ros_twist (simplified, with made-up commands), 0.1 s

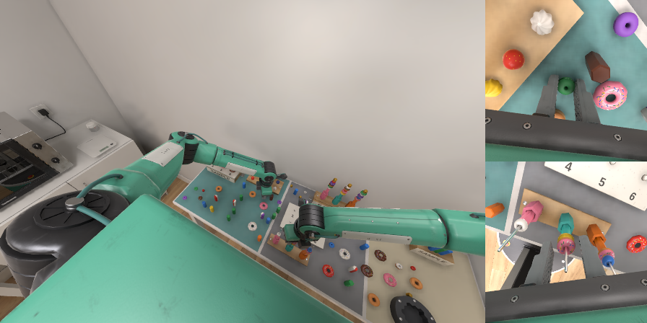R 383 -43 123, 1 0 -100, 53 -85 0, 34. L 573 162 12, 1 0 -100, -85 -53 -1, 21. Base. Camera 125 39 790, 58 33 -75, 49 -87 0

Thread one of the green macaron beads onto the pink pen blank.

right_twist: {linear: {x: 0.004, y: 0.000, z: 0.041}, angular: {x: 0.00, y: 0.00, z: 0.00}}
right_gripper: {position: 0.034}
left_twist: {linear: {x: -0.002, y: 0.004, z: 0.049}, angular: {x: 0.00, y: 0.00, z: 0.00}}
left_gripper: {position: 0.014}
cmd_vel: {linear: {x: 0.000, y: 0.000}, angular: {z: 0.00}}
